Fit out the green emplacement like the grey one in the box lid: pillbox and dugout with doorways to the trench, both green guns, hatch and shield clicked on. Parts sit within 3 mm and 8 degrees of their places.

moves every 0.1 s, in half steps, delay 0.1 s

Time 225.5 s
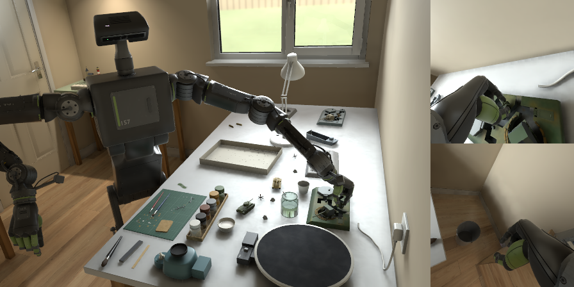C524 R362666453500600500527500404012t515528624i515566625m507543574r490540566l478539559e298578509 L609694526499600499405499468005t516468624i516440626m507455563r490458557l478458551e540612571

L497498504
hold
hold
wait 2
L498498500
L498500500
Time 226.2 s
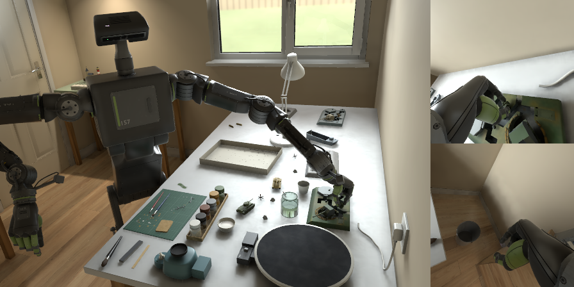C524 R362666453500600500527500404012t515528624i515566625m507543574r490540566l478539559e298578509 L609694527499600499405499468005t516468624i516440626m507455563r490458557l478458551e540612572

hold
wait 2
L500500502
L500502502
L498502502
L498502502
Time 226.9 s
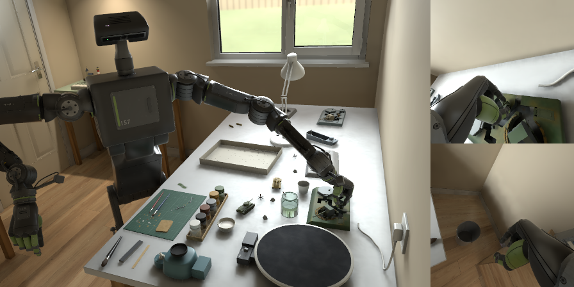C524 R362666453500600500527500404012t515528624i515566625m507543574r490540566l478539559e298578509 L609695527499600499405499468005t516468624i516440626m507455563r490458557l478458551e540612571

hold
hold
Lt500493498i501509497
hold
hold
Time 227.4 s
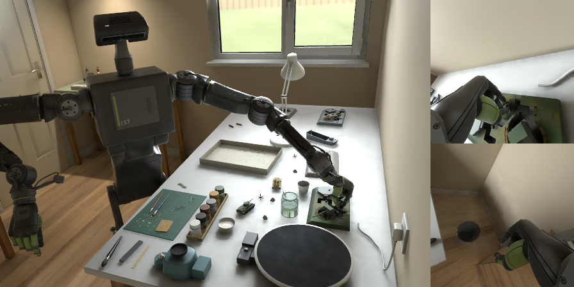C524 R362666453500600500527500404012t515528624i515566625m507543574r490540566l478539559e298578509 L609695527499600499405499468005t516468624i516441626m507455563r490458557l478458551e540612571

Lt501496499i501504499
L498496502t501500500i500499500
L498482502t501502500i500497500
L497466504t500504500i499496500
L487454506t500510500i499489500m500500502r500501502l500501501
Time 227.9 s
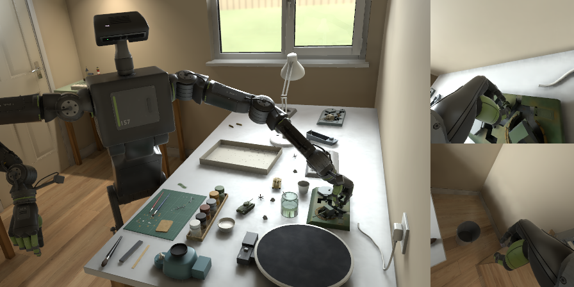C524 R362666452500600500527500404012t515528624i515566625m507543574r490540566l478539559e298578509 L609693527499600500405499468008t516470624i516439625m507455563r490458557l478458551e540611572

L469450510t499509500i499489500m500501505r500501504l500502504e519458547
L448448514t500505500i500493500m500501504r500501503l500501503
L431446519m499501507r500501506l501502504
L422448521l501502503
L420450521m500500505r500500504l501501503
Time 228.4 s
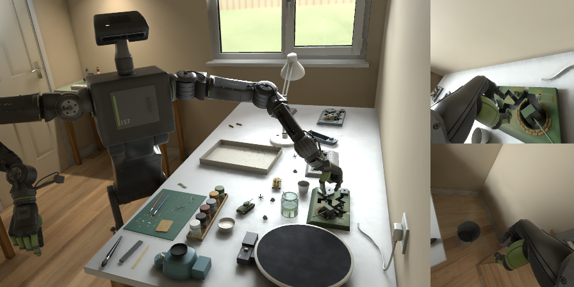C524 R362666453500600500527500404012t515528624i515566625m507543574r490540566l478539559e298578509 L599681530500600500405500468022t515479624i515428626m507456569r490459561l478460555e545601586

L425454520r500500502
L431458517r500500502l500500501
L449468512l500500501
L466478507
L483488505l500499501
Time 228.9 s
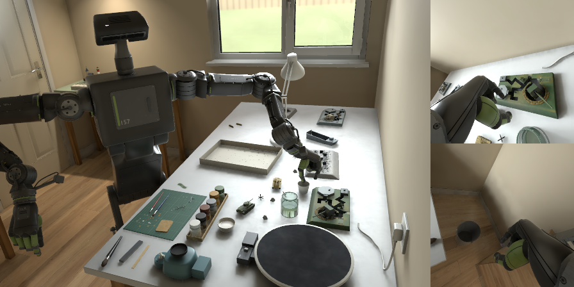C524 R362666453500600500527500404012t515528624i515566625m507543574r490540566l478539559e298578509 L579669535500600499405500468022t516479624i515428626m507457574r490460566l479462559e546595599

hold
hold
hold
hold
hold
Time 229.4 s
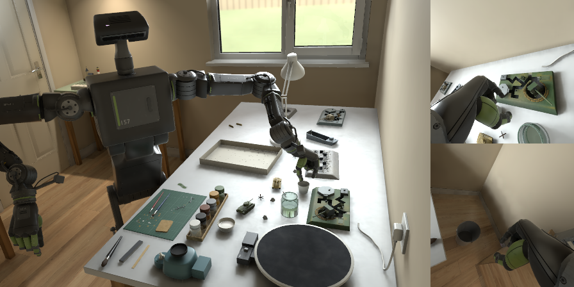C524 R362666453500600500527500404012t515528624i515566625m507543574r490540566l478539559e298578509 L578668535499600500405499468022t516479624i515428626m507457574r490460566l478461560e546595600

hold
hold
hold
hold
hold
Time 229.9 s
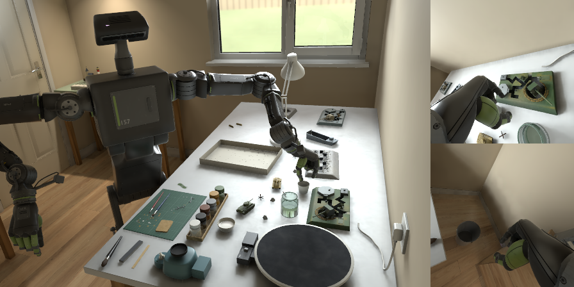C524 R362666453500600500527500404012t515528624i515566625m507543574r490540566l478539559e298578509 L578668535499600500405499468022t516479624i515428626m507457574r490460566l478461560e546595600

hold
hold
hold
hold
hold
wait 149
done
